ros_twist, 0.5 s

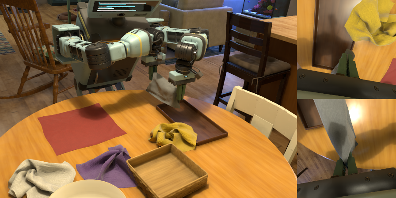R 363 86 130, 0 0 -100, 0 -100 0, 7. L 601 85 133, 0 0 -100, -1 -100 0, 3. Base. Camera 1501 -639 717, -75 47 -47, 51 86 5

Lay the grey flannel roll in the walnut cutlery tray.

right_twist: {linear: {x: 0.000, y: 0.000, z: 0.000}, angular: {x: 0.00, y: 0.00, z: 0.00}}
right_gripper: {position: 0.005}
left_twist: {linear: {x: 0.000, y: 0.000, z: 0.000}, angular: {x: 0.00, y: 0.00, z: 0.00}}
left_gripper: {position: 0.001}
cmd_vel: {linear: {x: 0.014, y: 0.013}, angular: {z: 0.000}}
